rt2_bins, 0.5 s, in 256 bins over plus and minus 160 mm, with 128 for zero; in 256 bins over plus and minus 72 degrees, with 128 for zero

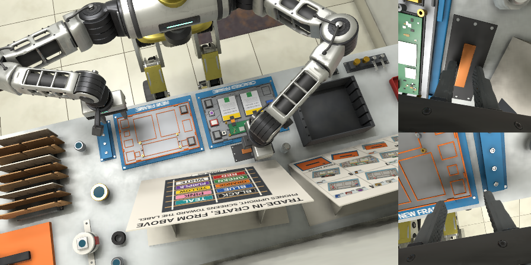R 284 -253 81, 0 0 -100, -1 -100 0, 53. L 464 137 10, 0 0 -100, 100 -1 0, 24. Base. Camera 668 -67 989, -29 5 -96, 25 97 -2

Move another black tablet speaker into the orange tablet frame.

0 129 212 125 128 128 128 185 124 136 154 128 128 128 199 128 128 128
